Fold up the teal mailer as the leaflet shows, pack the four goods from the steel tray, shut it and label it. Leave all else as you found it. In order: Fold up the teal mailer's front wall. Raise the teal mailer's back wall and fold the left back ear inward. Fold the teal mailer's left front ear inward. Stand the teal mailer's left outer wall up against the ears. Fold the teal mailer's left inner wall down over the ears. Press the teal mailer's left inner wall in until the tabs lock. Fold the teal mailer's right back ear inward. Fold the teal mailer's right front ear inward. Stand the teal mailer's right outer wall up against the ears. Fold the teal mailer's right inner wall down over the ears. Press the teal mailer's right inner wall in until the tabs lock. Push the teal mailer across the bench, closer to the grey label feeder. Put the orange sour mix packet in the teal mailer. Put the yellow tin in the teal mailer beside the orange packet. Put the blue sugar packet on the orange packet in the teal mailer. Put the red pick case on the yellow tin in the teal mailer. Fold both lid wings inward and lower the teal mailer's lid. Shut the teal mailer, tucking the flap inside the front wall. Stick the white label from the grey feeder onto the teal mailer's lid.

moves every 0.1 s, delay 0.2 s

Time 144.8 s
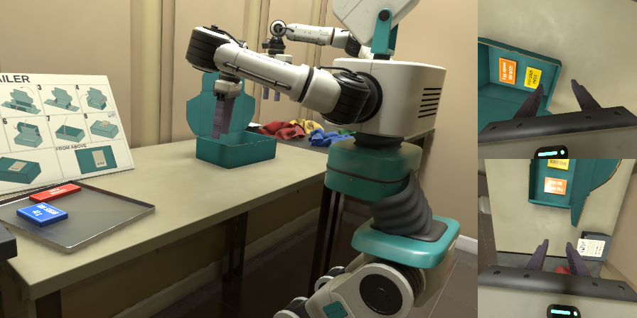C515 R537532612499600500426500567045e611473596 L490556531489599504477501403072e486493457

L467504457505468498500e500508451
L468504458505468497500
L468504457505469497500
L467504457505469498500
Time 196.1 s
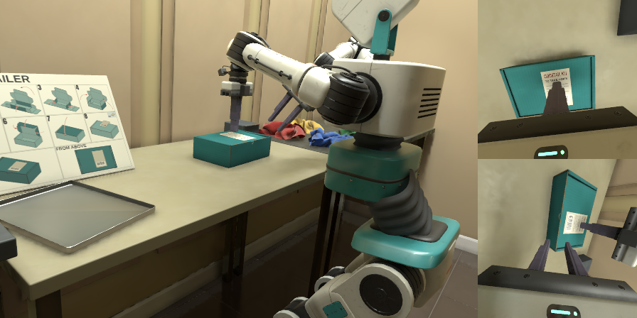C515 R541548567454582533434443549053e622481604 L505558571500600500559500581000e505489494

R515494521498500497500 L514507488
R505498507 L505514496
L500517500
L500515500
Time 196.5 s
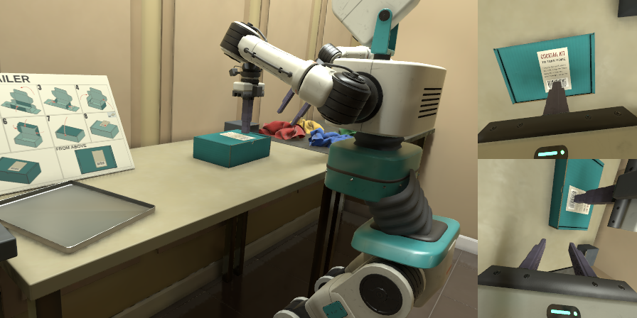C515 R550545579459586529431450552060e635484608 L513560565499600500559500581000e502487490

L501508500
L500505500
L500492500
L500477498499500499540
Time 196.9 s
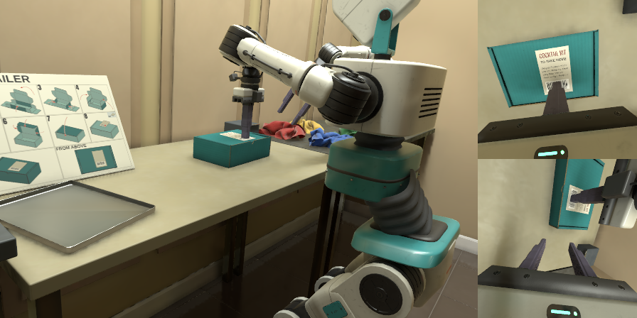C515 R550545579459586530431449551060e635484608 L513563565499600501559500581000e502488491

L495465489500500500540
L489466476500500500540
R500500500 L484476463500500500540e484482464
L480486455500500500532e480487456
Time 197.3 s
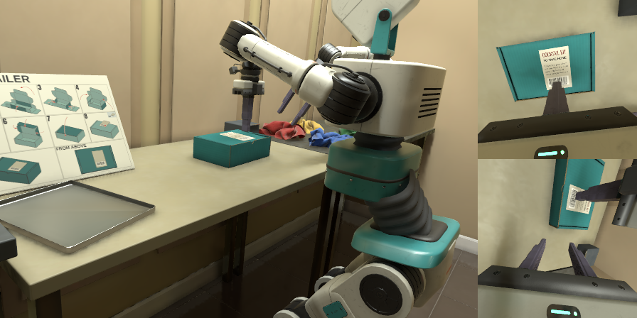C515 R550545579459586530431450551060e635484608 L512553561500600500559500581017e501482485

L478490452e480493453
L478491451499500499500e483496452
L478491451
L479492454
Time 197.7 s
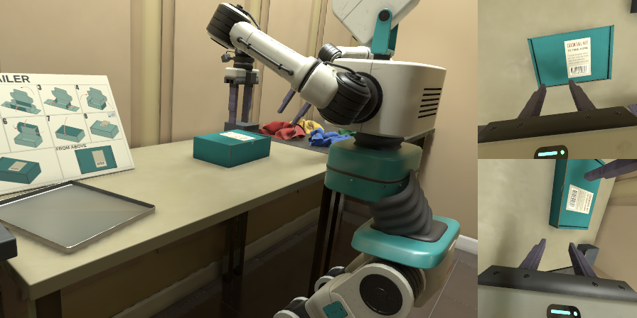C515 R550545579459586529431450551060e635484608 L504546541500600501559500581060e493478464

L487495471
hold
hold
hold
